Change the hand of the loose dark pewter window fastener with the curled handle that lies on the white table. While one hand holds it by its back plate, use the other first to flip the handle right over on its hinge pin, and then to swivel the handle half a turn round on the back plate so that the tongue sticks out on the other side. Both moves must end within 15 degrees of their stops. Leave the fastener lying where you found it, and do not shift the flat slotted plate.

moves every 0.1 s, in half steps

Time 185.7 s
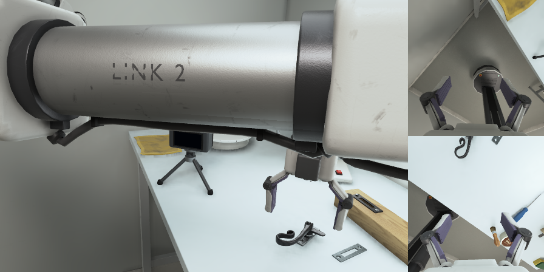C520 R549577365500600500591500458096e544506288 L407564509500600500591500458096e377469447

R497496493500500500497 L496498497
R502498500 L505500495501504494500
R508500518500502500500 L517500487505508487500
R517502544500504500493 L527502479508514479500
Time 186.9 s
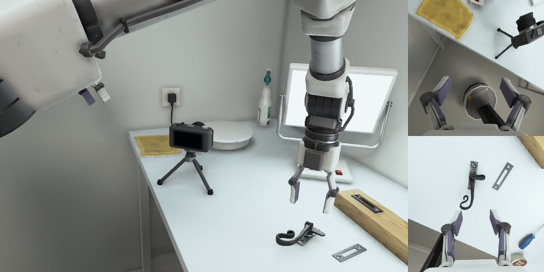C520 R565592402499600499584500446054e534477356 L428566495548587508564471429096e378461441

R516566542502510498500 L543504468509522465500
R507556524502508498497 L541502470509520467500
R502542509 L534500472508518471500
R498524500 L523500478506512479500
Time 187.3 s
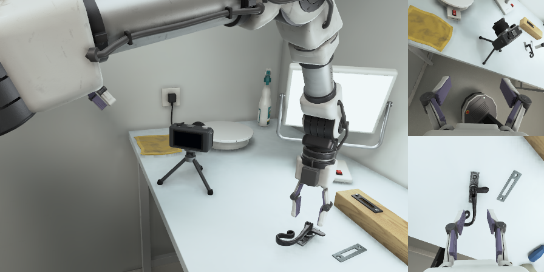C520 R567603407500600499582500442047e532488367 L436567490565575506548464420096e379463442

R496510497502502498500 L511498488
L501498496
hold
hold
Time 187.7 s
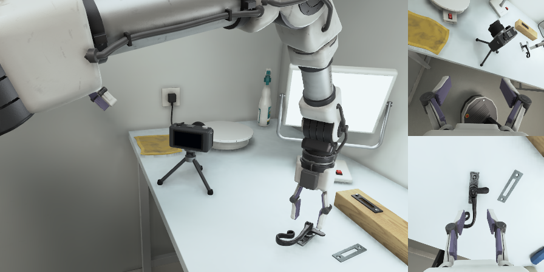C520 R567604407500600500581500441047e532490367 L437567490568573505546464419096e380464443

hold
R498496498
L496498497
R496492497 L495498495
hold
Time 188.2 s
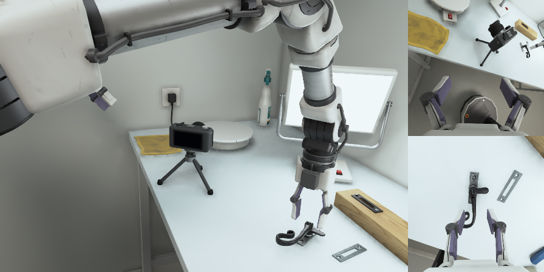C520 R567604407500600500581500441047e533489367 L437567489568573505546464419096e379464443

hold
hold
R495510503500498500491
R494526507500498500484
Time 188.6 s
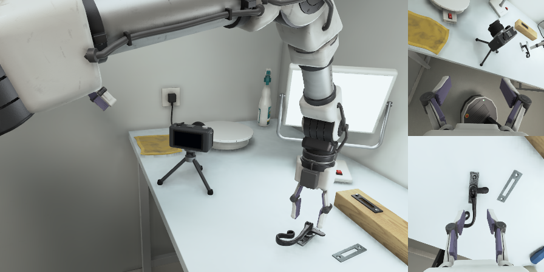C520 R567604407500600500581500442042e532490367 L437567489568573505546464419096e379464443

R496538507
R497540504
R498534502 L496498497
R496522499
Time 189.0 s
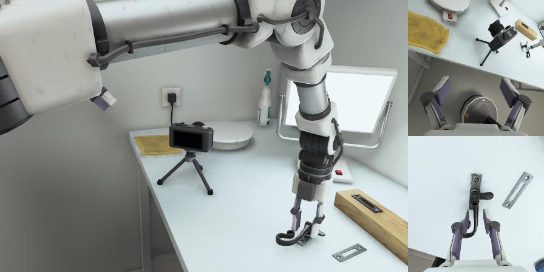C520 R567612408500600500582500442031e532497371 L437567489568573505546464419096e379464443

R496508499
R496500497500500500497
hold
R496498497500500500470
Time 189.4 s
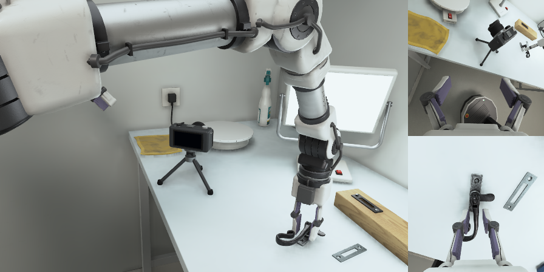C520 R567614408500600500582500442028e531498372 L437567489568573505546464419096e379463443

hold
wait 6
R496498499
hold
hold
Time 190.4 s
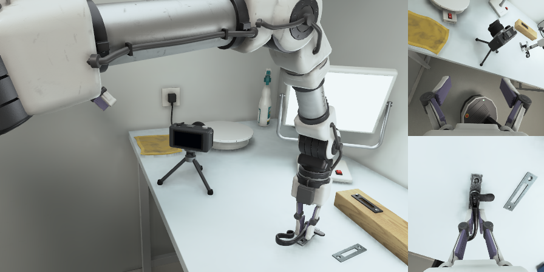C520 R567614408500600500582500442011e531498372 L437567489568573505546464419096e379463443

R494482499 L510500490502506490497
R492460500500500498500 L522502482506512481492
R485432505 L532504474510518473500
R476414509500504500500 L537502469510520471495
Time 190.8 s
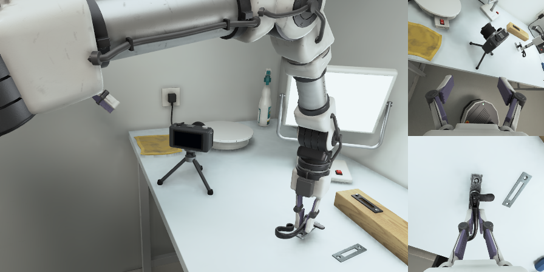C520 R566607409501600500582500442011e531492370 L442567486575566503536462415088e381466444

R464410517499518504500 L540502467511520470500
R454412523499530506500 L540502467511520468496
R443418529498538508500 L542502468511520466500
R436422533500540508500 L541502470509520467495
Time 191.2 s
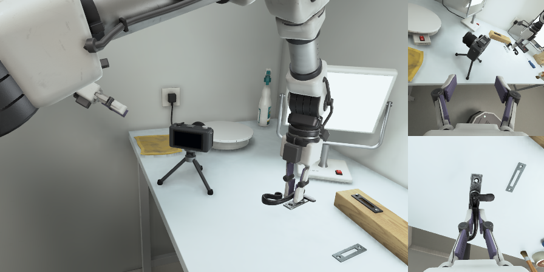C520 R558591413497600500570502429011e527478369 L450568480587548495515463408078e385474446

R429426536500540508500 L540502467509520467500
R424430539500540508500 L540502467511522468496
R418432542498540508500 L540502465511522468500
R413436545498540508500 L540502467511520468495
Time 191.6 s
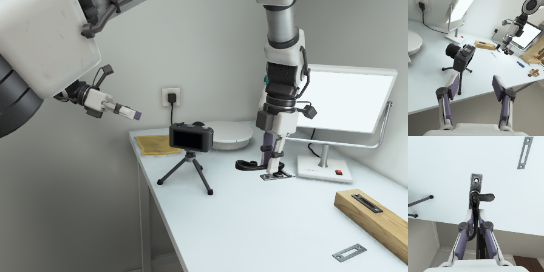C520 R543577421493600501548504412011e519467372 L459569474594530485494469405069e390484447

R408440548500540508500 L540502467509520467500
R408446550500540508500 L540502467509520467496
R406450550500540508500 L540502467511520468500
R406454550500540508500 L540502467511520468495
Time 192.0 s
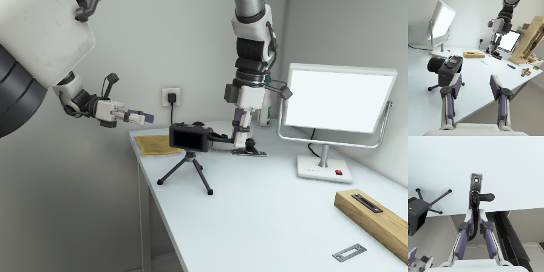C520 R526567431489599502522505403011e505458378 L468569468596510472475479406059e395496447

R408458548500540508500 L538502467511520470500
R408462548500540508500 L538502467509520469496
R412468547500540508500 L538502467509520469500
R415472545500540508500 L536502467511518470496
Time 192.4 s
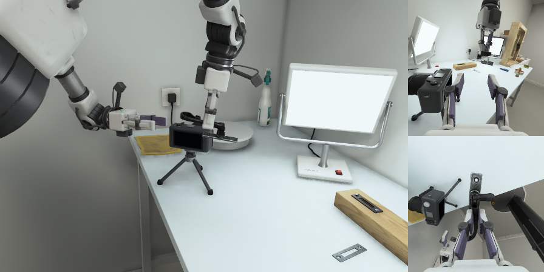C520 R508560441486599505494505400011e490453383 L477570462591492459458493410050e400511446

R422478541500540508500 L533502470506512479500
R429482536500538508500 L526502475502506488500
R438488532501532506500 L516500483501502494500
R448492526501526506500
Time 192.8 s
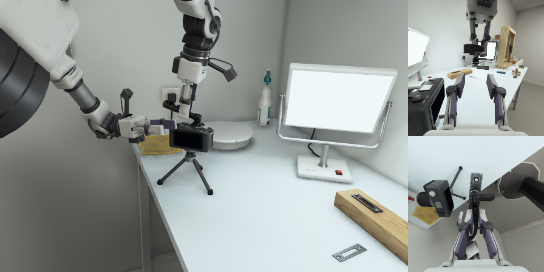C520 R496557448483598508472503404011e478452388 L482571457587484452452500412046e403519443

R459496520
R466498515502506502500
R480498510
hold
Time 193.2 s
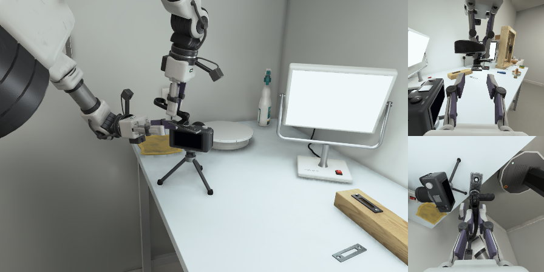C520 R488557452482598510463503407011e473453390 L483571457587484453452501412046e403519443

hold
hold
hold
hold
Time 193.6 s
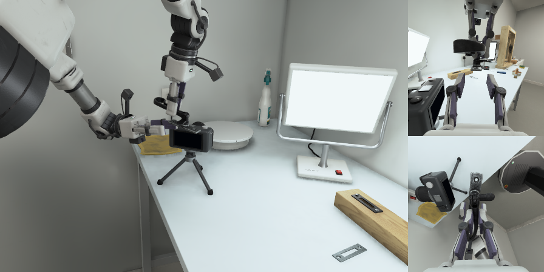C520 R488557452482598510463503407011e473453390 L483571457587484453452501412046e403519443

L506492493498502500496
L517486487496504497491
L526482481497504495500
L527484479497504495500
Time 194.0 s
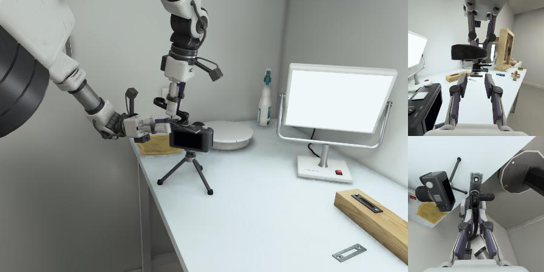C520 R488557452482598510463503407011e473453390 L487569455585481451450500413037e404520441

L522486482498502498497
L515490487
hold
hold
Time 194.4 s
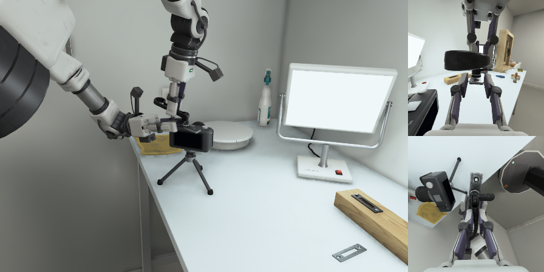C520 R488557452482598510463503407011e473453390 L490568453585481451450500414034e406521439

L496498497
L496498497500500500466
hold
hold
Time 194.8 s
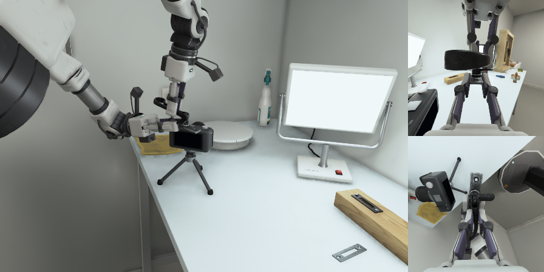C520 R488557452482598510463503407011e473453390 L490568453585481451450499414023e406521439

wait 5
L496496497
hold
hold
L496494497502500502500
R496498497500500500530 L495494497501500504500
L495494497501500504500
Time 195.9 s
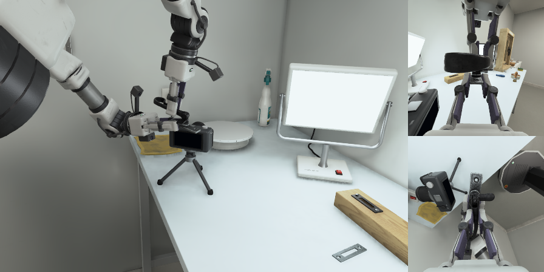C520 R488556452482598510463503407011e473453390 L490567453585483451450499414023e406519440

R496500499502500500540
R491500504503508505536
R485498511504516511500
R480496516505522515500
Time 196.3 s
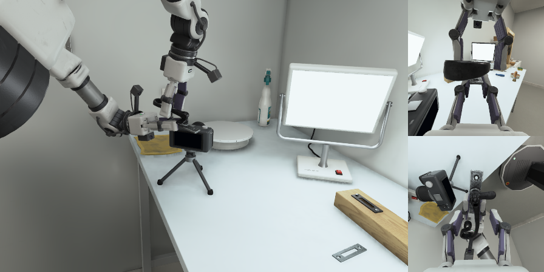C520 R487557453480597512460503409058e473453390 L489567453585483451450499414023e406518440

R475496519506526520500
R473496521506530522500
R473496521508530522496
R475494521508530522500
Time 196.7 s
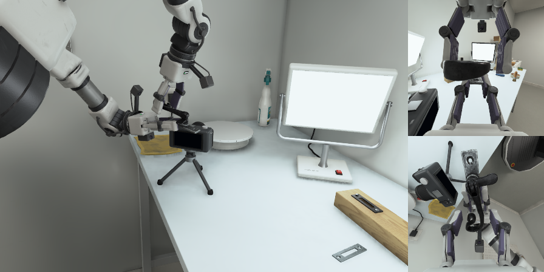C520 R482556458469593522441499419057e474454390 L489567453585483451450499414023e406518440

R475494521506528520492
R478496518505524517500
R483498511505516513500
R491498504505508507500
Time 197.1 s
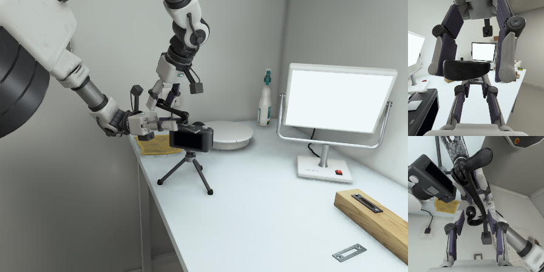C520 R478556462463588530429494430049e474455391 L489567453585483451450499414023e406518440

hold
hold
R496496497500500500485
hold
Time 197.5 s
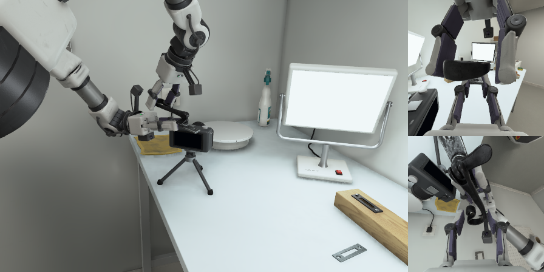C520 R478556462462587532428494431049e475455391 L489567453585483451450499414023e406518440

hold
hold
hold
R499486496493498503500
R503472495486496507500
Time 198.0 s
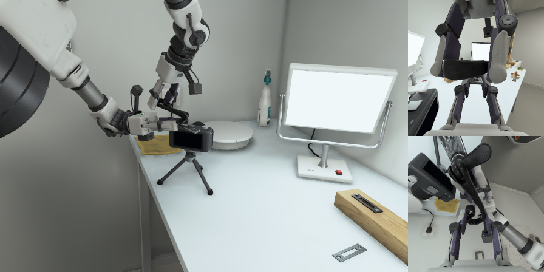C520 R478555462461587530428492431037e475455391 L489567453585483451450499413023e406518440

R512458492480492510500
R519450488475488511500
R530448484475482513497
R537452481477478513500
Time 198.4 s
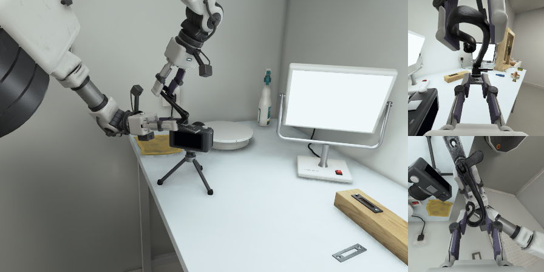C520 R481547461454588515434478429037e480457391 L489567453585483451450498413023e406518440

R543458478481474512500
R548466477485470513500
R552474476489468512500
R556482475494466509500
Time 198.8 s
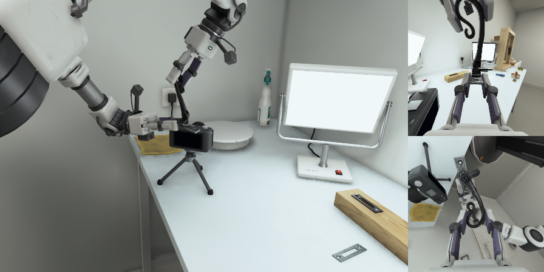C520 R492539456444583492453461421037e490465393 L490567453586484451450498413023e406517440

R557492473498464508500
R557502473505464507500
R554512475509464504500
R552520476514466501500
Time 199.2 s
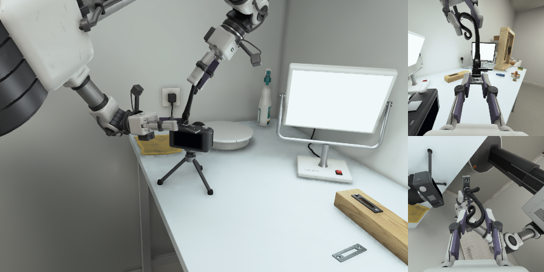C520 R504539452444580480476460411037e498476394 L490567453585484451450499413023e406518440

R548528477519468498500
R543536478523472497500
R537544481526474495500
R530548484528478494500
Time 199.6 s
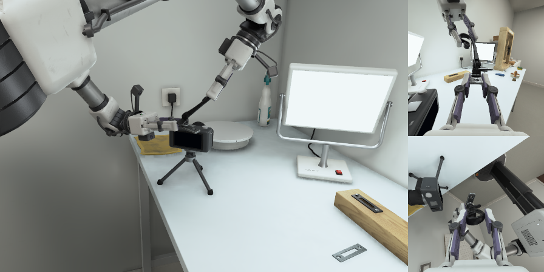C520 R514546448448583480495474404037e503478393 L490567453585484450449499414023e406518440

R523554487532482492500
R514556491534488493500
R506554493532492492500
R499546496528498494500
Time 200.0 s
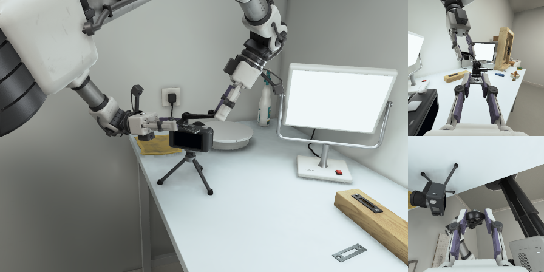C520 R518558446453588494505496400037e506474388 L489567453585484450449499414023e406518440

R496534499524500495500
R494524499517502495500
R496510499
hold
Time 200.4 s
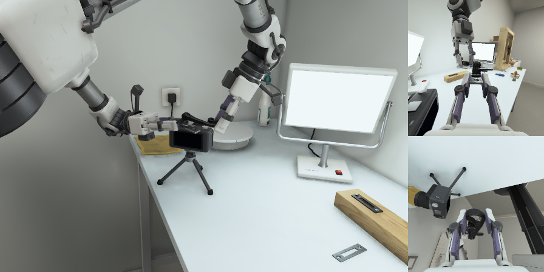C520 R518564446455589505504508400037e507472386 L490567453585484450449499414023e406518440

hold
R497498505501490496500
R497498514504480493500
R495498522504472491500
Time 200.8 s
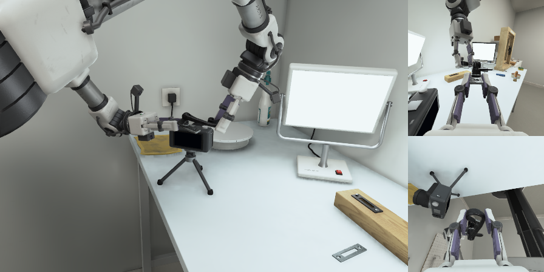C520 R518564448458591502514509401037e506473388 L490567453586484451450499413023e406517440

R494496527506466489500
R492496529509464488500
R492496529509464486500
R490496527509464486500
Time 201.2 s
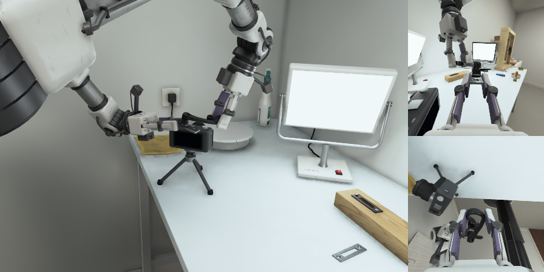C520 R517564454465594497536511407036e501477393 L489567453586484451450498413023e406517440

R488496526511464486500
R486494528513464488500
R484494527513464488500
R482494527513464488500
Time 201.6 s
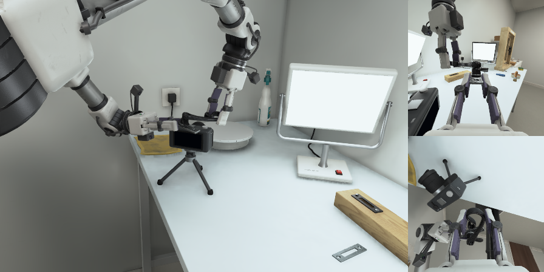C520 R515563460475597497563513423037e496478396 L489567453586484451450498413023e406517440

R479494524513464488500
R477494522512466490500
R477494522512466490500
R475494519514466491500
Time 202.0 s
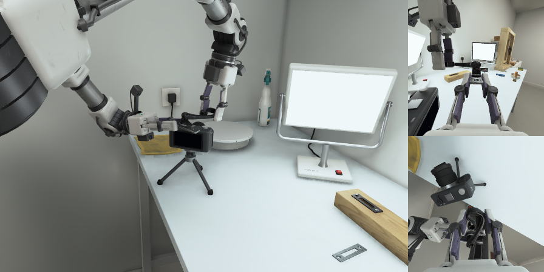C520 R512562465483599500581514443037e491477398 L489567453586484451450498413023e406518440

R474494519516464491500
R472494517516464493500
R470494514516464493500
R468494514516466493500
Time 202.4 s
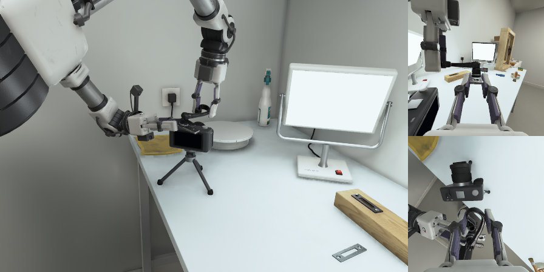C520 R507561469488599507594514468037e486473399 L489567453586484451450498413023e406518440

R469494512515466495500
R467494509515464495500
R468494508517464497500
R468496506517466497500
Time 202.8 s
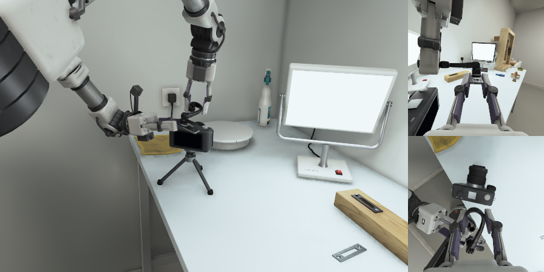C520 R501560471488598515599513494037e482469398 L489567453586483451450498413023e406518440

R467494503516466499500
R465494501516464499500
R465494499516464499500
R466496497516464501500
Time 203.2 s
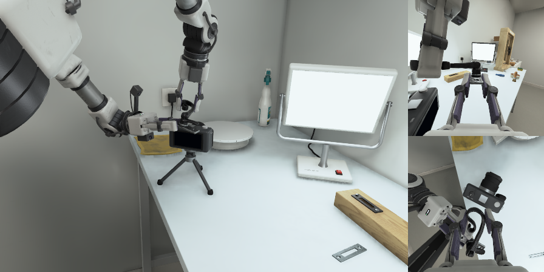C520 R496559472486597522598511517037e478465397 L489567453586483451450498413023e406518440

R466496495516464501500
R467496493514464503500
R467496491514464503500
R468496489514464503500
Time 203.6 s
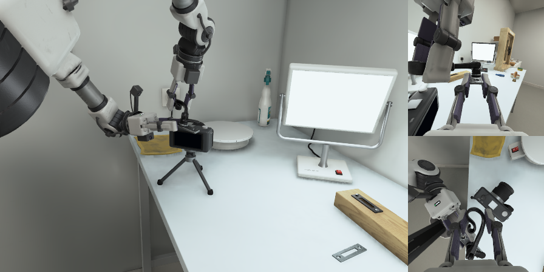C520 R489559471477593528589508546037e477462396 L489567453585483451450498413023e406518440

R468494487515462505500
R468496485515462505500
R471496484513462505500
R471496482509462504500
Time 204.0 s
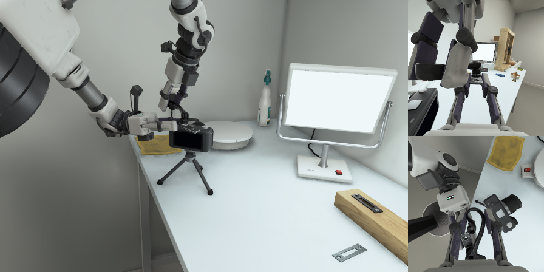C520 R484558468467590529573504568037e477460394 L489567453585483451450498413023e406518440

R472496480506460501500
R472496478504460499500
R472496476505460497500
R475498474504460499500
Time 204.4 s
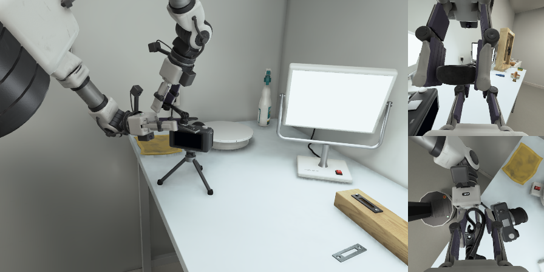C520 R479557464461589523551500586036e476459394 L489567453585483451450499413023e406518440

R477498473504460499500
R479498471504462499500
R479498471504462499500
R483498472504464499500
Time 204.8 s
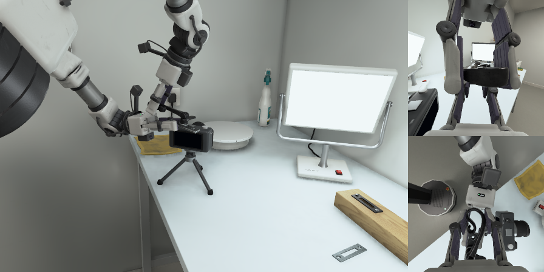C520 R475557459457589515526496597036e474459394 L489567453585483451450499414023e406518440

R485498472504466499500
R488498477502472498500
R491500484500480498500
R494500491500490500500
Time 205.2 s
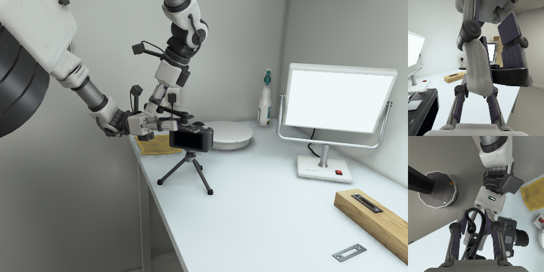C520 R474557456456590509509494599036e474458394 L489567453585483451450499413023e406518440

hold
hold
R496498497500500500512
R498498498498502498522
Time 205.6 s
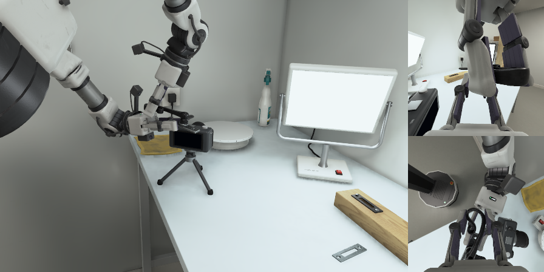C520 R474557455456589509508494600042e474458394 L489567453585483451450499414023e406518440

R507498497495510495500
R517500497494516491500
R526500495491524486500
R532500494488528481500
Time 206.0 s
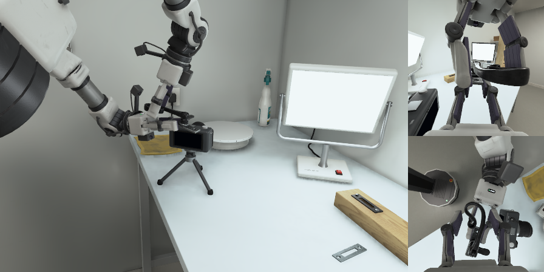C520 R478558455464593509520499598058e473457393 L489567453585483451450499414023e406518440

R534500495486530481500
R534500495486528481492
R532502494488528481500
R530502494488528481475
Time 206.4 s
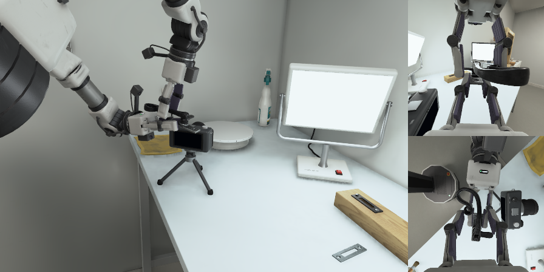C520 R485558454477597506539504592047e473457393 L489567453585483451450499414023e406518440

R524500495489522485500
R515500495492516490500
R507500497497508493500
hold
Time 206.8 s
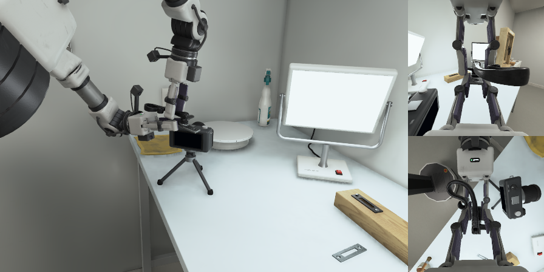C520 R489559454484599503548505587032e473457393 L489567453585483451450499414023e406518440

R498496498
R498496498500500500468
hold
hold
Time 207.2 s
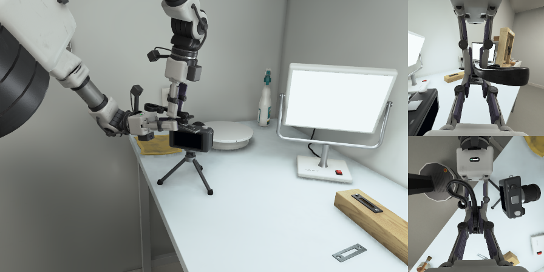C520 R489559454484599503549505587011e473457393 L489567453585483451450499413023e406518440

hold
hold
R496498497
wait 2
L496498497502500500527
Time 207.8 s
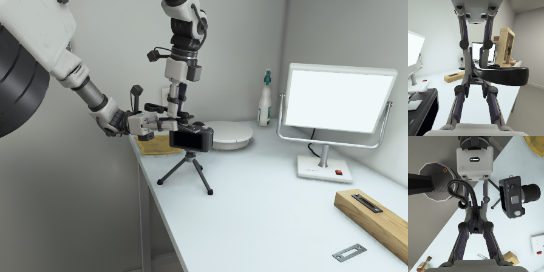C520 R489559454484599503549505587011e473457393 L489567453585483451450499413023e406518440

R499498496 L494498499
R512498490 L482498506
R528496481500498500500 L468498514
R543498472500486498500 L457498520
